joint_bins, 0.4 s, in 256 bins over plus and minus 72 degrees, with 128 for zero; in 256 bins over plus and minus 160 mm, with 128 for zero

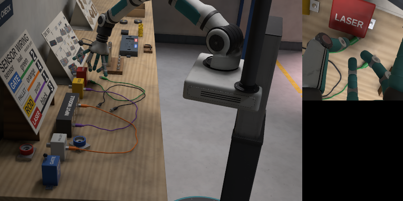R joints 23 59 71 21 47 73, 709 -206 81, 17 21 -96, -33 -91 -26, 30, tips 0 -23 147, 112 -36 129, 14 19 147, -14 19 147, -113 -37 129. Torso joints 790. Base. Camera -67 1551 902, 23 -86 -46, -96 -29 7

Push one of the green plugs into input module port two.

126 137 126 123 119 132 49 128 128 128 128 128 128 128 128 128 128 128 128 128 128 128 128 128 128 128
